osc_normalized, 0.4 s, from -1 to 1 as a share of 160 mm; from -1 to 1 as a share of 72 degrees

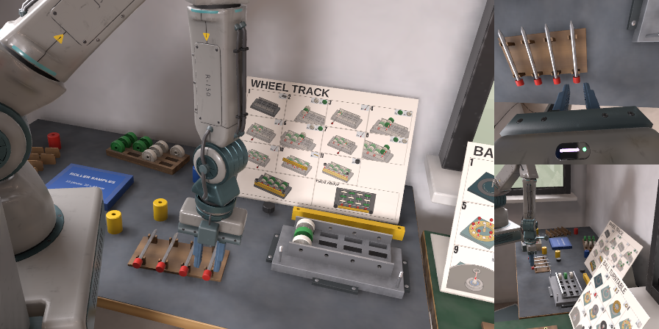R 120 -309 62, 3 6 -100, -34 -94 -7, 26. Base. Camera -526 -219 648, 85 -20 -50, -19 -98 7

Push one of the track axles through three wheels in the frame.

[0.003, 0.003, -0.066, 0.000, 0.001, -0.003, 0.52, 0.000, 0.000, 0.000]
